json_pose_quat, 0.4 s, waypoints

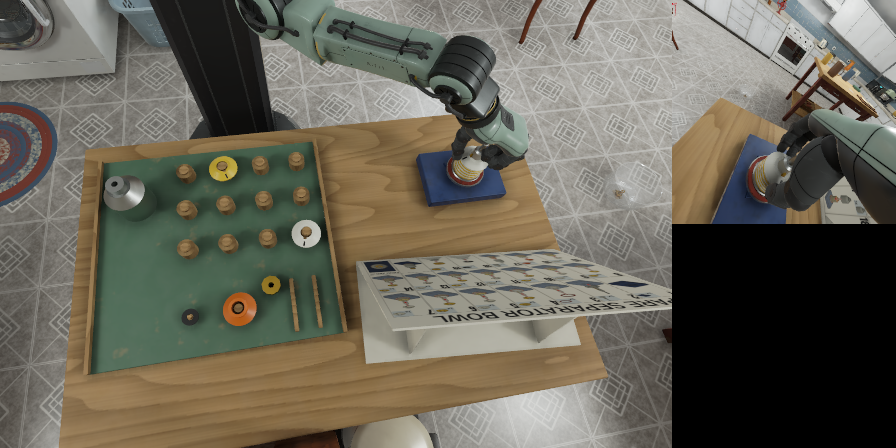R 497 544 100, 0 0 -100, 23 97 0, 52, tips 20 19 149, 31 89 150, 9 90 150, -13 51 67. Base. Camera 821 172 707, -34 11 -94, 15 99 6
{"arm": {"position": [0.497, 0.544, 0.100], "rotation": [0.002, -0.114, -0.994, 0.000], "gripper": 0.052, "thumb": [0.020, 0.019, 0.149], "index": [0.031, 0.089, 0.150], "middle": [0.009, 0.090, 0.150], "ring": [-0.013, 0.051, 0.067]}, "base": [0.000, 0.000, 0.000]}

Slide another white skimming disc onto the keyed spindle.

{"arm": {"position": [0.497, 0.544, 0.122], "gripper": 0.059, "thumb": [0.020, 0.014, 0.149], "index": [0.031, 0.095, 0.150], "middle": [0.009, 0.096, 0.150], "ring": [-0.013, 0.051, 0.069]}}
